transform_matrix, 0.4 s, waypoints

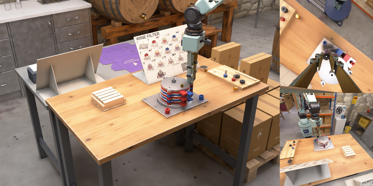R 700 247 128, 0 0 -100, -47 88 0, 29. Camera -432 1355 899, 72 -49 -48, -57 -82 -2
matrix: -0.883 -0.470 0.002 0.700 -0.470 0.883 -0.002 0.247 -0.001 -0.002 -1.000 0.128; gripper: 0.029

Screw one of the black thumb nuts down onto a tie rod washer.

matrix: -0.988 0.156 -0.001 0.699 0.156 0.988 0.002 0.246 0.001 0.002 -1.000 0.129; gripper: 0.020
